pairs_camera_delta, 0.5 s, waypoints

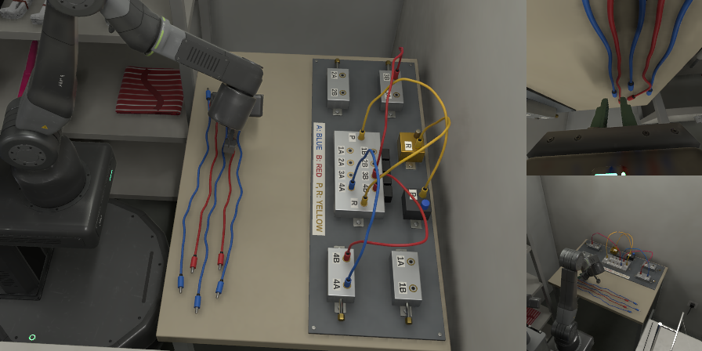R -51 -169 1462, 5 -17 98, -100 -6 4, 20. Base. Camera 1948, 0 -57 -82

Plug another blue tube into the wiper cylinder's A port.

position x=+8 y=-17 z=+41 rotation rx=-0.1 ry=-0.1 rz=+0.0 | base forward=+0 left=+0 turn_left=+0.0
